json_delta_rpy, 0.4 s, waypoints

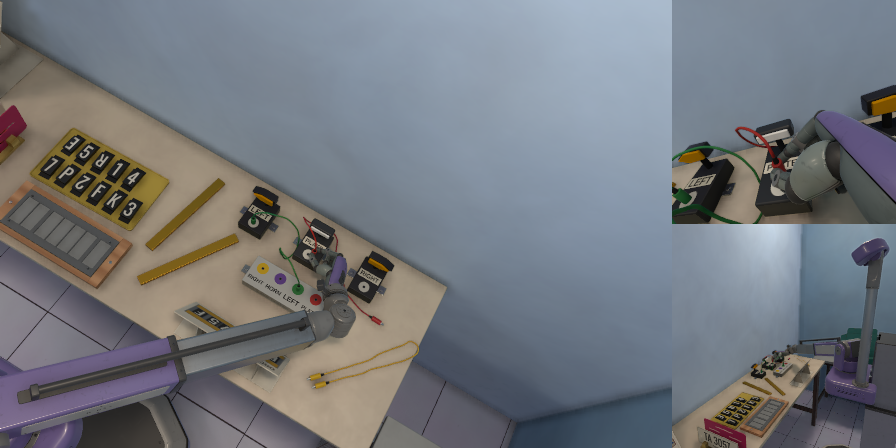R 765 -317 80, 23 84 -50, 97 -26 1, 0, tips 15 39 122, 16 63 122, 7 32 70, -8 29 64, -17 31 56. Camera 186 -455 1504, 43 8 -90, 48 -86 15

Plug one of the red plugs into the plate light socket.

{"arm": {"position": {"x": 3.3, "y": 12.3, "z": -13.5}, "rotation": {"roll": 0.0, "pitch": 0.2, "yaw": 0.0}, "thumb": {"thumb_x": 0.7, "thumb_y": 8.2, "thumb_z": -3.1}, "index": {"index_x": 0.9, "index_y": -8.1, "index_z": -1.9}, "middle": {"middle_x": 0.0, "middle_y": 0.0, "middle_z": 1.0}, "ring": {"ring_x": -0.3, "ring_y": -0.4, "ring_z": -0.7}, "little": {"little_x": 0.7, "little_y": 0.0, "little_z": 0.4}}}
